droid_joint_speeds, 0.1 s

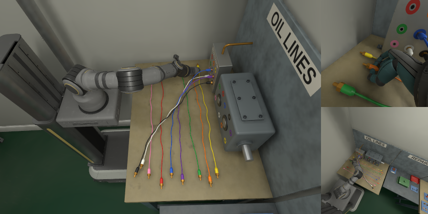R joints 25 69 55 96 50 -19 -57, 575 232 -2, 1 54 -84, 100 -2 0, 2, tips 15 29 90, 16 49 91, 6 37 54. Torso joints 569. Base. Camera 431 -516 810, -5 54 -84, 100 -1 -7

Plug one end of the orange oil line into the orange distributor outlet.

[0.15, -0.15, 0.34, 0.23, 0.36, -0.53, 0.31, 1.00, -0.008, -0.007, 0.009, 0.000, 0.000, 0.000, 0.000, 0.000, 0.000, 0.006, 0.000, 0.000, 0.00]
